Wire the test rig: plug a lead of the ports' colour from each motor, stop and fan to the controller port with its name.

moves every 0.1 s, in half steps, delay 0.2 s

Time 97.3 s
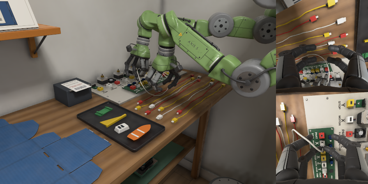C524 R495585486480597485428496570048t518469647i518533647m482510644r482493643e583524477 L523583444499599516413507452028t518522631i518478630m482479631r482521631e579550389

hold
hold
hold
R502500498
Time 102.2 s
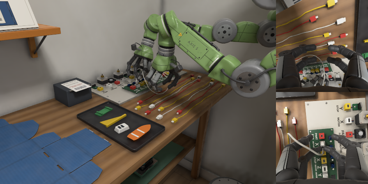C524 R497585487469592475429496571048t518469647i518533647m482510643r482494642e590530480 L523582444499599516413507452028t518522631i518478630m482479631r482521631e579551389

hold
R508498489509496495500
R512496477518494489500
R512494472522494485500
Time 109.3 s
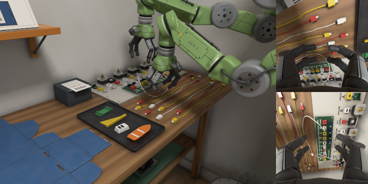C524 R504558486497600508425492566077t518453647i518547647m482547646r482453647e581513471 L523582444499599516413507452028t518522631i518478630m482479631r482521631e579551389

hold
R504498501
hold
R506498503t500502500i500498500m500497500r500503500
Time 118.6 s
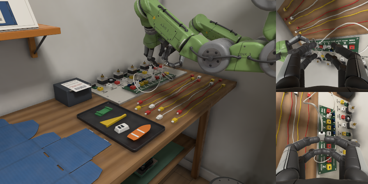C524 R533578504435572475431459560009t518488631i518513631m482505632r482495631e633549473 L522562482526585545420545461038t519531646i518477646m482479647r482518647e559540407

R470528473476498541500 L509518507
R479520481483500530500 L507514505
R489512490489500517500
L502502498
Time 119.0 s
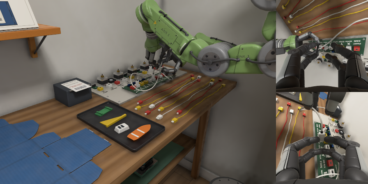C524 R526583499419545464444452567009t518488631i518513631m482505632r482495631e636556471 L523566485526585546420545462038t519531646i518477646m482479647r482518647e559543408

R500500498
hold
hold
hold
Re500488500 L506506503497498504500
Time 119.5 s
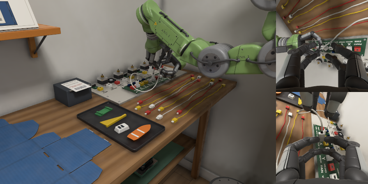C524 R525583498417542463445452568009t518488631i518513631m482505632r482495631e636556471 L523566485526585546420545462038t519531646i518477646m482479647r482518647e560543408

L509514507493496507500
L514522512490496511500
L518530515488494512500
L514528512491496509500
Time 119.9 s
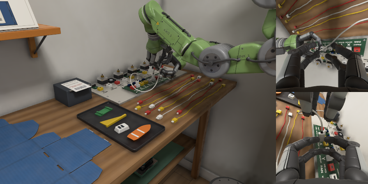C524 R525583498417543463445452568009t518488631i518513631m482505632r482495631e636555471 L525569486521588543419540458038t519531646i518477646m482479647r482518647e561544408

L511526508495498505500
L507520505
L506514503
hold
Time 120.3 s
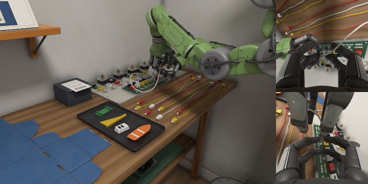C524 R525583498417543463445452568009t518488631i518513631m482505632r482495631e636555471 L527575488516591539418534455038t519531646i518477646m482479647r482518647e563546409

hold
L500500498
hold
Lm500509500r500491500
Lm500519493r500481492
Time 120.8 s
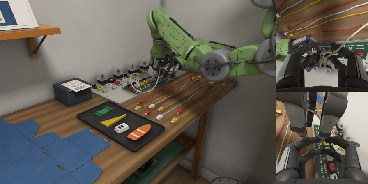C524 R525583498417543463445452568009t518488631i518513631m482505632r482495631e636555471 L527576489516591539418534455038t519531646i518477646m482479647r482518647e563547409

Lm500519492r500481491
Lm500517492r500482491
Lm500518490r500482490
Lr500482489
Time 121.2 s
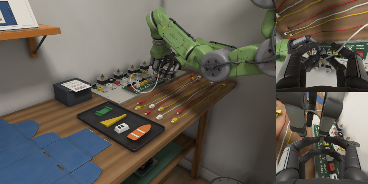C524 R525583498417542463445452568009t518488631i518513631m482505632r482495631e636555471 L527576489516591539418534455038t519531646i518477646m482489644r482507644e563547409

hold
Lm500518491r500483490
hold
hold
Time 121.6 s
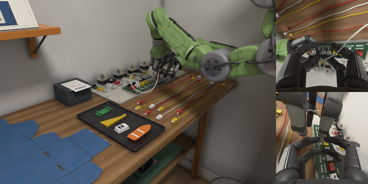C524 R526583498417542463445452568009t518488631i518513631m482505632r482495631e636555471 L527576489516591539418534454038t519531646i518477646m482490644r482506642e563547409

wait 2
Rt500507496i500489494m500488493r500512493
Rt500503498i500495497m500495497r500505497
Rt500499500i500501500m500500501r500500501
Rm500501500r500499500
Rt500498500i500502500m500501499r500499499
Rt500497500i500503500m500502499r500498499
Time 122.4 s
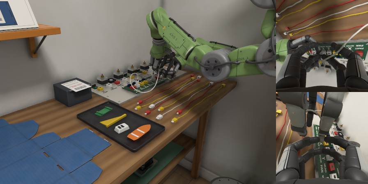C524 R526583498417542463445452568009t518488631i518513631m482506633r482493632e636555471 L527576489516591539418534454038t519531646i518477646m482490644r482506642e563547409

Rt500495500i500505500m500504499r500496499
Rt500491500i500510500m500514499r500487499
Rt500493500i500508500
Rt500497500i500503500r500491500
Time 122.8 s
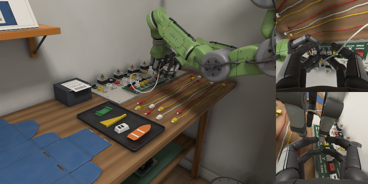C524 R525583498417543463445452568018t518483631i518517631m482510632r482490631e636555471 L527576489516590539418534455038t519531646i518477646m482490644r482506642e563547409

Ri500499500
hold
hold
hold
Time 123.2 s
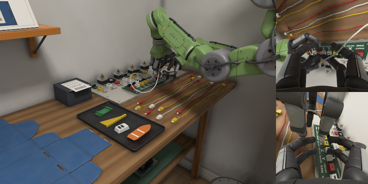C524 R525583498417543463445452568027t518478631i518522631m482521631r482479631e636555471 L527576489516590539418534455038t519531646i518477646m482490644r482506642e563547409

R502498498
R512492504
R527486510
R551484510505494497500
R574486505507484491500
R587498487515472484500 L493490505498490498500
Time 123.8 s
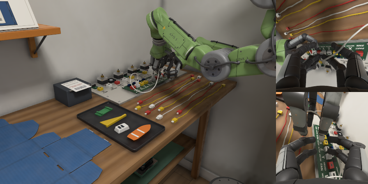C524 R529582500418543463444452568027t518478631i518522631m482521631r482479631e638554470 L527576489516590539418534455038t519531646i518477646m482490644r482506642e563547409

R588514469519460479500 L483482516497478493500
R587524459522452475500 L469472528494464489500
R587526459522450473500 L458464536492452485500
R584522466526450476500 L452460537490446484500
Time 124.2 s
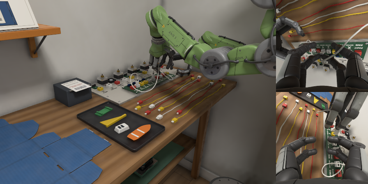C524 R547583496433556452426453548027t518478631i518522631m482521631r482479631e641551468 L525574491515591539424536446038t519531646i518477646m482490644r482506642e560544412

R583518476528450478500 L449464531490444484500
R578516490529450480500 L446474520490444484500
R572512503531452484500 L442484509490444484500
R567508514532450489500 L439492499490444484500
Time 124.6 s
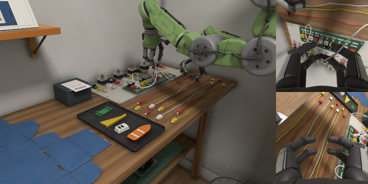C524 R565588490461575447409461511027t518478631i518522631m482521631r482479631e642547467 L514567498511592538455538419038t519531646i518477646m482490644r482506642e553535420

R561506522534450491500 L436498492490444484500
R554502529535450495500 L435504488490444484500
R546496531535452499500 L435506486492444485500
R533492533534452503500 L436506484492444485500
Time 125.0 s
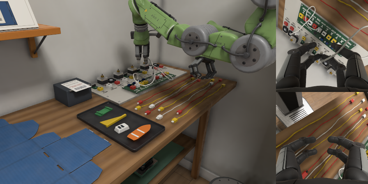C524 R579590494484589457409469471027t518478631i518522631m482521631r482479631e643545465 L501566499508594534496534406038t519531646i518477646m482490644r482506642e546529424

R523490532534452505500 L434504484490444484500
R511484534535452509500e503510496 L433504486490446484500
R500480536532452513500 L433506486490444484500
R492478537530452515500e502508498 L435512486490444484500
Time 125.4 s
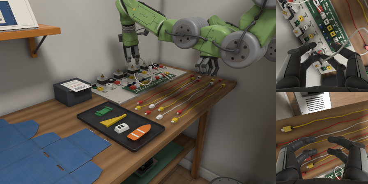C524 R586588501492597476426478436027t518478631i518522631m482521631r482479631e644547464 L486567496507595530538525411038t519531646i518477646m482490644r482506642e537522426

R488476537530454517500 L437518486490446484500
R489480531526462514500e502510498 L451544488492458489500
R494486523519472511500 L469574491495474493500
R498492514511482508500 L487572494498488498500
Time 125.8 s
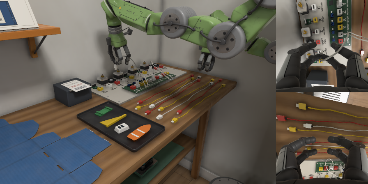C524 R583584510486599494454488412027t518478631i518522631m482521631r482479631e644549464 L473571493508596526572512431038t519531646i518477646m482490644r482506642e528516429

R499494504 L496544497
L502518500
Le504526499
Le502524498
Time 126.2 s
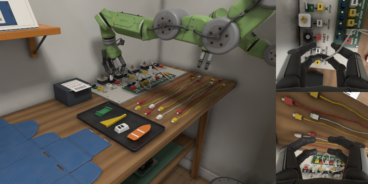C524 R582582513483598499464493407027t518478631i518522631m482521631r482479631e645550463 L469583492508597525578509438038t519531646i518477646m482490644r482506642e526520430

hold
L502498498
hold
L495504503
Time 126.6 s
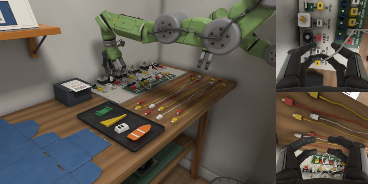C524 R583582512483598499464493407027t518478631i518522631m482521631r482479631e645550463 L470584492508597525577510437038t519531646i518477646m482490644r482506642e526522430

L489508508498502498500
L484510512499504496500
L484512512499506496500
L489508506
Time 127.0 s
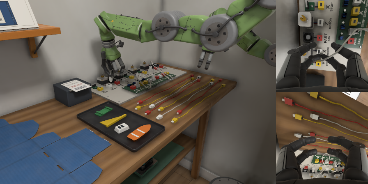C524 R583582512483598499464493407027t518478631i518522631m482521631r482479631e645550463 L468585494509597524577509437038t519531646i518477646m482490644r482506642e524521431

L498502502
L502500498
L502500498
L502500498
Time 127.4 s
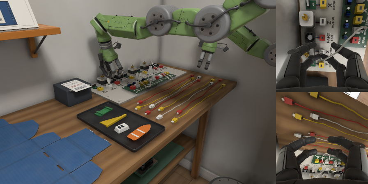C524 R583582512483598499464493407027t518478631i518522631m482521631r482479631e645550463 L466587495511597523575507435038t519531646i518477646m482490644r482506642e520517434

hold
hold
hold
hold
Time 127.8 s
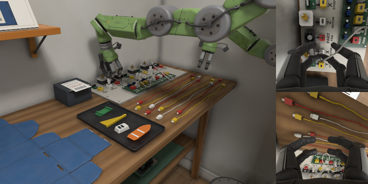C524 R583582512483598499464493407027t518478631i518522631m482521631r482479631e645550463 L466587495511597523575507435038t519531646i518477646m482490644r482506642e520517434

hold
hold
Re498498502 L505498497e500516500
Re498496502 Le500518498
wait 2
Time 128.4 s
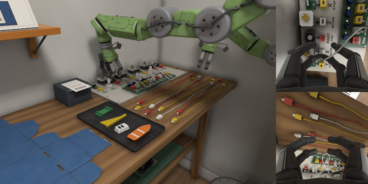C524 R583583512483598499464493407027t518478631i518522631m482521631r482479631e645550463 L466587495511597523576507435038t519531646i518477646m482490644r482506642e521519434

hold
L502496498503500496500
L500498498505500495500
hold
L501504496502500498500
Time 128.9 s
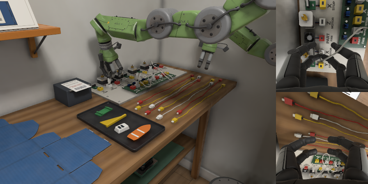C524 R583582512483598499464493407027t518478631i518522631m482521631r482479631e645550463 L466587495513596525576507435038t519531646i518477646m482490644r482506642e520519433

L501504496
L501504496
L502504498
L502504498
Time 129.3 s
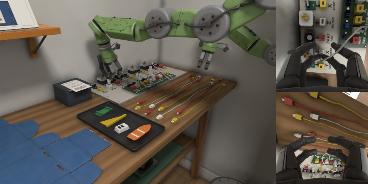C524 R583582512483598499464493407027t518478631i518522631m482521631r482479631e645550463 L466588495514596526576507435038t519531646i518477646m482490644r482506642e519519433

L503502496
L503502496
hold
hold
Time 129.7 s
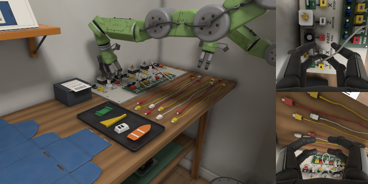C524 R583582512483598499464493407027t518478631i518522631m482521631r482479631e645550463 L465589495514596526576507435038t519531646i518477646m482490644r482506642e519519433

L504512499498500502500
L506522499495500505500
L509528497
L511534496
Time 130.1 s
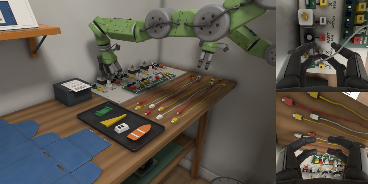C524 R583582512483598499464493407027t518478631i518522631m482521631r482479631e645550463 L465589495511596525576508435038t519531646i518477646m482490644r482506642e519519434

L511536496
L511540496
hold
hold
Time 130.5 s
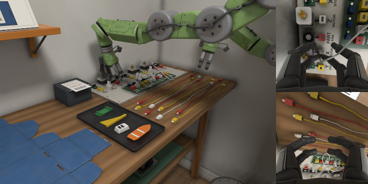C524 R583582512482598499464493407027t518478631i518522631m482521631r482479631e645550463 L466591495509597524576509435038t519531646i518477646m482489643r482506641e520521434

hold
L507518495
L503506496
L502500498
L502496498
